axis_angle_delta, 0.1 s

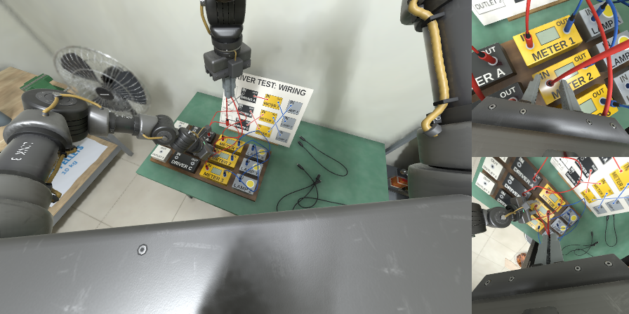R 521 -23 405, 0 0 -100, 47 -88 0, 3. L 521 61 71, 23 -48 -85, -91 -42 0, 38. Base. Camera 117 -5 729, 48 -5 -87, -9 -100 0

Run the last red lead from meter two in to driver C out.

right position: 0.0 0.0 0.0; gripper: 0.0
left position: -0.2 0.5 1.4; rotation: 0.09 -0.84 0.53 0.1
base: 0.0 0.0 0.0
